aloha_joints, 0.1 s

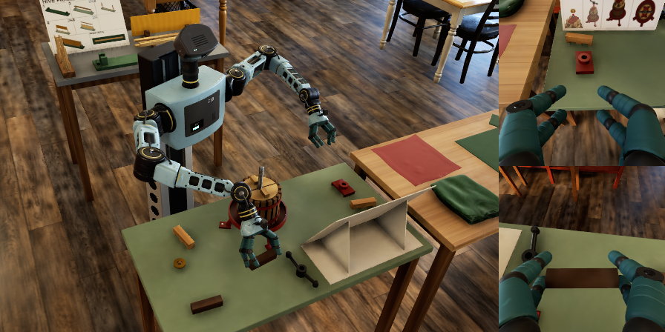R joints 102 45 -111 82 63 -55 155, 684 -301 871, 64 -17 -75, -26 -97 0, 73, tips 19 -46 132, 19 42 133, -19 56 131, -19 -56 131. L joints 76 105 -87 121 -79 30 -107, 479 380 871, 70 -32 -64, -42 -91 0, 39, tips 19 28 131, 19 -28 131, -19 -29 131, -19 29 131. Torso joints 571. Base. Camera 1257 -1152 2046, -48 62 -62, 77 64 5
[1.323, 1.830, -1.517, 2.111, -1.385, 0.515, -1.861, 0.35, 0.019, 0.028, 0.131, 0.019, -0.028, 0.131, -0.019, -0.029, 0.131, -0.019, 0.029, 0.131, 1.779, 0.787, -1.943, 1.438, 1.092, -0.966, 2.710, 0.65, 0.019, -0.046, 0.132, 0.019, 0.042, 0.133, -0.019, 0.056, 0.131, -0.019, -0.056, 0.131, 0.571, 0.000, 0.000, 0.000]

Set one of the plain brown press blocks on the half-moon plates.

[1.322, 1.830, -1.517, 2.111, -1.387, 0.516, -1.859, 0.35, 0.019, 0.027, 0.131, 0.019, -0.028, 0.131, -0.019, -0.029, 0.131, -0.019, 0.029, 0.131, 1.855, 0.852, -1.884, 1.547, 1.223, -0.960, 2.470, 0.65, 0.019, -0.046, 0.132, 0.019, 0.042, 0.133, -0.019, 0.044, 0.133, -0.019, -0.044, 0.133, 0.571, 0.000, 0.000, 0.000]
